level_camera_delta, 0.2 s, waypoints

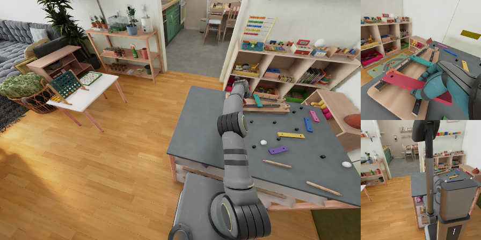R 413 547 628, -4 84 55, 99 9 -7, 14, tips 13 21 104, 13 56 105, 6 38 53. Base. Head 15 52. Camera 660, 0 79 61, 100 0 0

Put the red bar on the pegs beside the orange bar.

R486530538513506488486t501514497i502487496m500500499 B500500500 E499500
